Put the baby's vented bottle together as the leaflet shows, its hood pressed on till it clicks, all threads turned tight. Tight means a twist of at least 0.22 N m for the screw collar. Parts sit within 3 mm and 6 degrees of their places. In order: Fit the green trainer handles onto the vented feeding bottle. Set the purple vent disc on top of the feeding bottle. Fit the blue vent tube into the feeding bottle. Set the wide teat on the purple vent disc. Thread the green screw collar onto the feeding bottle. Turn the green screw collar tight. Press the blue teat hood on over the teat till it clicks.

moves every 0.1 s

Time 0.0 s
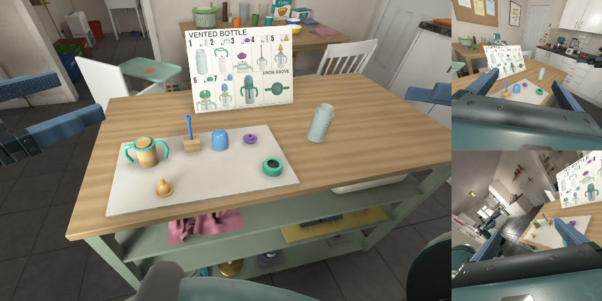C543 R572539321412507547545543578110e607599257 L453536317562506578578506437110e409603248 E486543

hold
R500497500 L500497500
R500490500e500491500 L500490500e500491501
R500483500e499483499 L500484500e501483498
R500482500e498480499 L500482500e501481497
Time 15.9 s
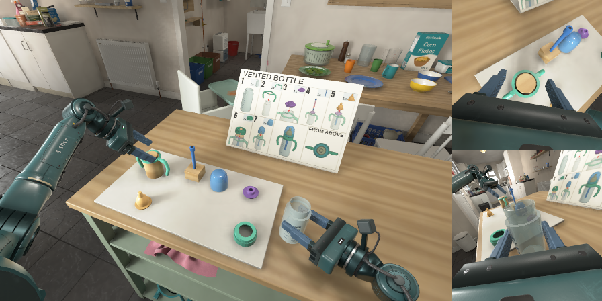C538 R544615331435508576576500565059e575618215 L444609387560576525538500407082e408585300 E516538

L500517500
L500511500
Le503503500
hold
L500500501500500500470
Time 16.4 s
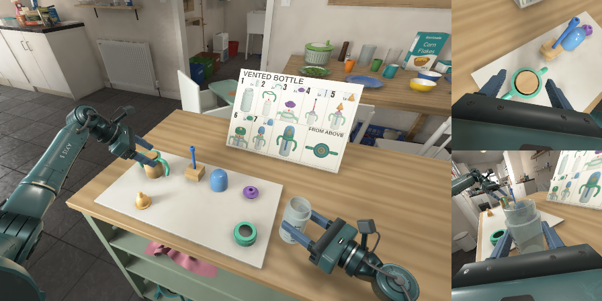C538 R544615331435508576576500565059e575618215 L444613387560576525538500407082e409587299 E516538

hold
hold
L500500500
hold
hold
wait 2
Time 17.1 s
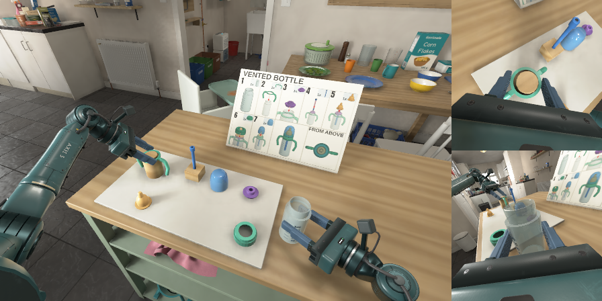C538 R544615331435508576576500565059e575618215 L444613387560576525538500407061e409587299 E516538

L500489500
L501477500
L504466498
L508461496
L514455493500501500500e501491508
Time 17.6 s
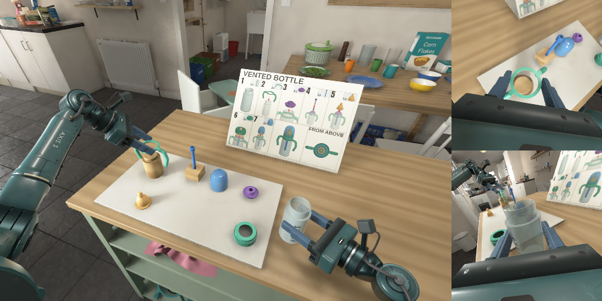C538 R544615331435508576576500565059e575618215 L446600386560576525538500407061e408583301 E516538

L521453489e504492509
L528457485499502500500e505493509
L533461481e507494510
L538467479500502500500e510498509
L541471478500502500500e506495508
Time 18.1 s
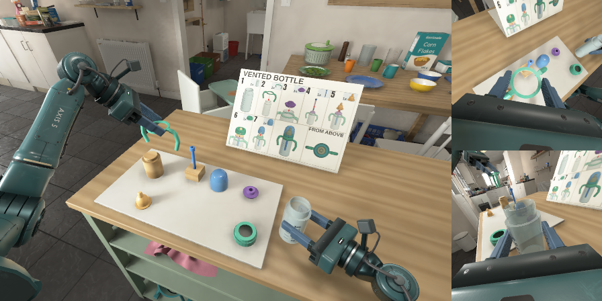C538 R544615331435508576576500565059e575618215 L461578377560576523536500407061e411580305 E516538

L543476476500502500500e504492508
L544479475500502500500
L546484474499503499500
L547487475499503499500
L548490474e514495511
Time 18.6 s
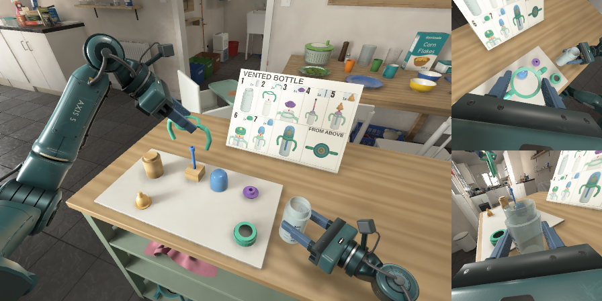C538 R544615331435508576576500565059e575618215 L485567364561577521532500405061e417578310 E516538

L548492474500502500500e515494511
L547495474500502500500e522498511
L548497474500503499500e528502510
L549500473e531503509
L548503473500502500500e532503508
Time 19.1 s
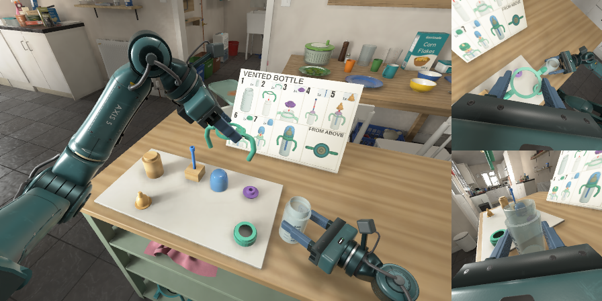C538 R544615331435508576576500565059e575618215 L510565350562576519529500404061e429577316 E516538

L548506473500502500500e533505506
L547509474e533506503
L547514475500501499500
L545518476500502499500
L540523478
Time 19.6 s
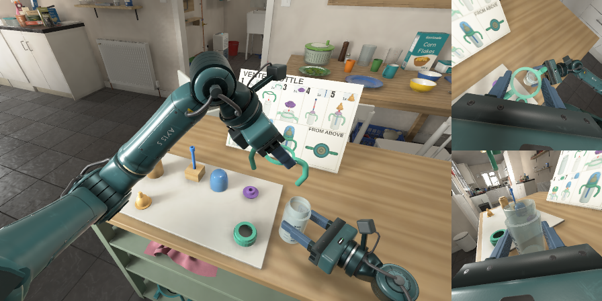C538 R544615331435508576576500565059e575618215 L535571336562576517526500403061e446581317 E516538

L534527480499501500500
L524528486
L516528491
L509525496
L504522498
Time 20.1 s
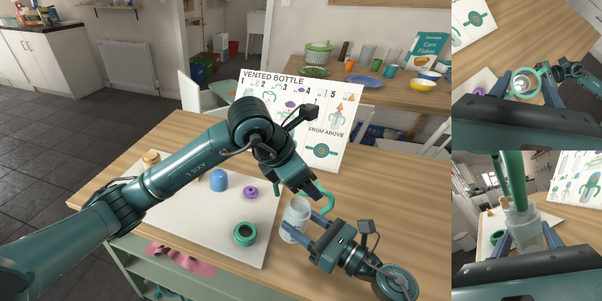C538 R544615331435508576576500565059e575618215 L547585329562576516525500403061e452587313 E516538

L501514500
L500506500
hold
hold
hold
L501504504e501504497
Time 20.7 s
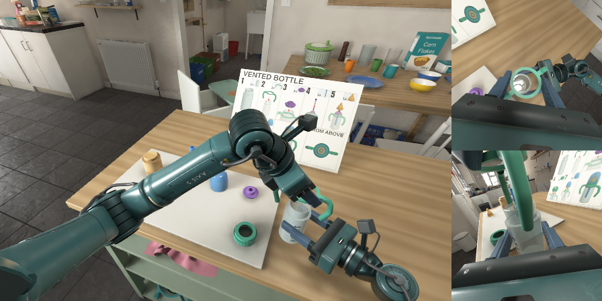C538 R544615331435508576576500565059e575618215 L547589329562576516525500403061e451589312 E516538

L502509507
L502514505
L500516502
L500517501
L500516500
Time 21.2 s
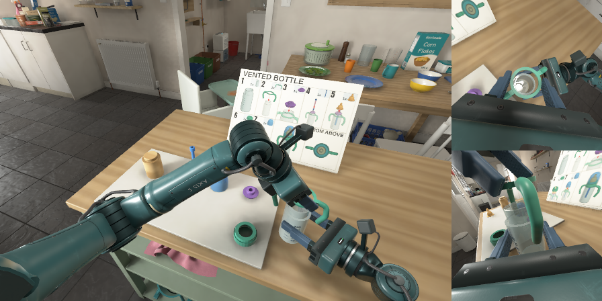C538 R544615331435508576576500565059e575618215 L548596331562577516525500403061e449592309 E516538

L500510500
L500504500
hold
L500501500
hold
hold
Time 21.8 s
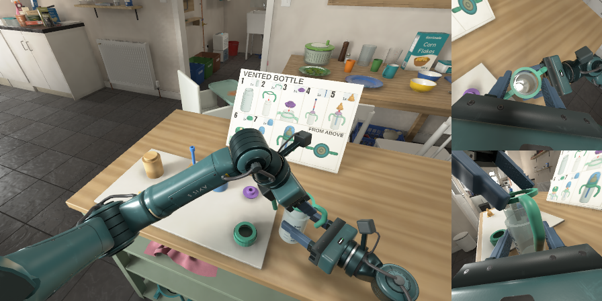C538 R544615331435508576576500565059e575618215 L548599330562577516525500403061e449593308 E516538

hold
L500503500
L500506500
L500508500
L500508500
L500510500
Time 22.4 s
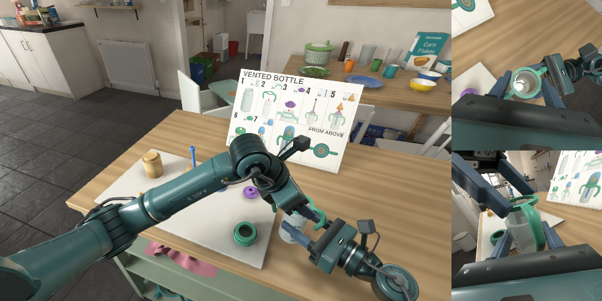C538 R544615331435508576576500565059e575618215 L548601330562577516525500403061e448594307 E516538

L500512500
L500512500
L500509500
L500505500
hold
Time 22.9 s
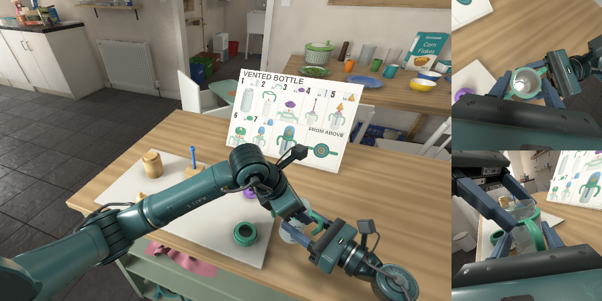C538 R544615331435508576576500565059e575618215 L548606330562576516525500403061e447596306 E516538

hold
L500501500500500500512
hold
hold
hold
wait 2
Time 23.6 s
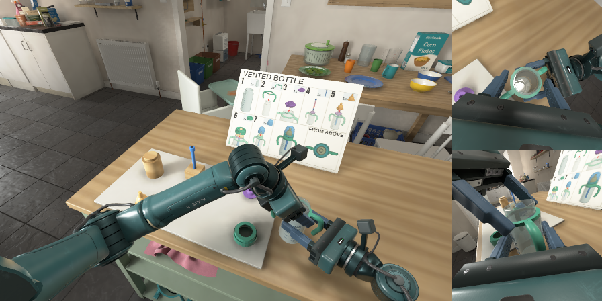C538 R544615331435508576576500565059e575618215 L548606330562576516525500403073e446596306 E516538

L500490502
L498480504500499500500
L493473511500496500500
L487473519500493500473
L481479529500488500500
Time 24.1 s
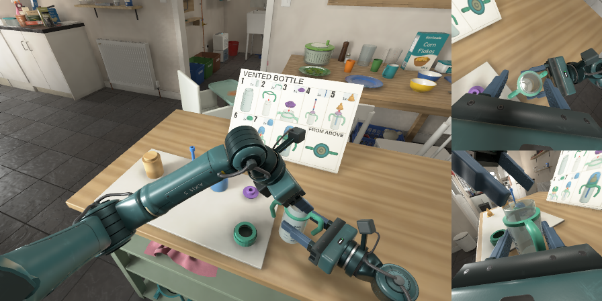C538 R544615331435508576576500565059e575618215 L545596335562576520530500405072e447592309 E516538

L476489536500485500500
L474499538500482501500
L475507536500482501500e490502497
L476514534500482500500e491506494
L477520532500482500500
